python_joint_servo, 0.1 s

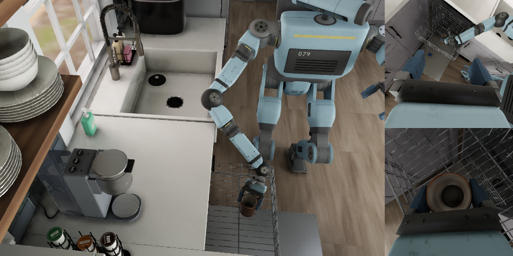R joints 66 33 -108 78 -164 61 110, 715 -292 685, 69 -31 -65, -41 -91 0, 79. L joints 69 24 -33 103 -97 86 1, 603 88 1242, 25 -76 -59, -92 -38 10, 94. Torso joints 256. Camera 1503 -443 2049, -67 -9 -74, -11 99 -2
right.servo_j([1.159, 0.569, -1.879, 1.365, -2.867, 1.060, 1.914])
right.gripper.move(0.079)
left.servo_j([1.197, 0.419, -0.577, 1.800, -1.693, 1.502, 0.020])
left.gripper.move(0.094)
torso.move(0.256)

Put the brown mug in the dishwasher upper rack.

right.servo_j([1.179, 0.515, -1.999, 1.291, -2.861, 0.998, 2.010])
right.gripper.move(0.069)
left.servo_j([1.197, 0.419, -0.576, 1.801, -1.692, 1.502, 0.021])
